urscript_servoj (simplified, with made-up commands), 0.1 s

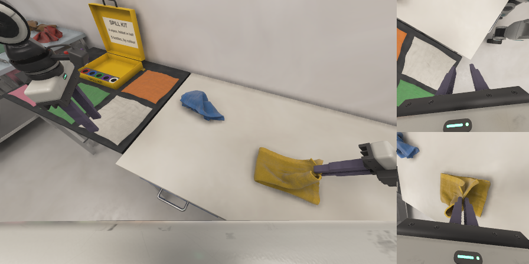R joints 105 111 -119 116 -73 65 -157, 310 -399 898, 21 46 -86, -36 -78 -51, 7. L joints 74 62 -59 109 88 -107 -31, 424 321 1013, 0 0 -100, -97 -24 0, 42. Torso joints 392. Base. Head 0 54. Camera 142 0 1351, 58 0 -81, 0 -100 0
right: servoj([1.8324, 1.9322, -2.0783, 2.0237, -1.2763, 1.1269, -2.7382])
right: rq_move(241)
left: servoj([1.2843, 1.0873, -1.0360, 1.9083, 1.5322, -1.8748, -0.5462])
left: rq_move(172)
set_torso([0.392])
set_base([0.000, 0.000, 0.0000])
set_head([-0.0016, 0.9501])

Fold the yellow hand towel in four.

right: servoj([1.8629, 1.9549, -2.1984, 1.9331, -1.2077, 1.0629, -2.8977])
right: rq_move(245)
left: servoj([1.2866, 1.0863, -1.0354, 1.9081, 1.5332, -1.8777, -0.5452])
set_torso([0.391])
set_base([0.000, 0.000, -0.0004])
set_head([0.0013, 0.9496])
